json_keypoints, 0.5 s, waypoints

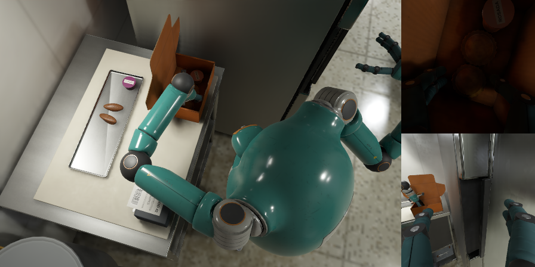R 8 -502 288, 100 0 -7, 0 -100 0, 126, tips 0 -75 146, 12 74 147, -12 74 147. L 462 -65 50, 20 -20 -96, -80 -60 -4, 80, tips 0 49 145, 12 -48 147, -12 -48 147. Base. Camera 28 383 1186, 24 -31 -92, -78 -63 1
{"right": {"points": [-112.1, -501.5, 296.9, 7.8, -428.9, 288.0, 7.3, -575.0, 288.5], "thumb": [0.0, -74.9, 145.6], "index": [11.5, 73.6, 146.7], "middle": [-11.5, 73.6, 146.7]}, "left": {"points": [438.7, -41.5, 165.6, 422.2, -95.2, 48.4, 502.1, -35.3, 52.3], "thumb": [0.0, 49.2, 145.4], "index": [11.5, -47.8, 146.7], "middle": [-11.5, -47.8, 147.0]}, "base": [0.0, 0.0, 0.000]}

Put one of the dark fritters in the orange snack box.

{"right": {"points": [-112.3, -501.7, 296.8, 7.7, -429.0, 287.9, 7.2, -575.1, 288.5]}, "left": {"points": [414.4, -6.0, 251.4, 412.4, -56.9, 136.4, 467.9, -5.8, 137.5], "thumb": [0.0, 37.2, 145.4], "index": [11.5, -33.7, 146.7], "middle": [-11.5, -35.3, 147.0]}, "base": [0.0, -0.1, 0.000]}
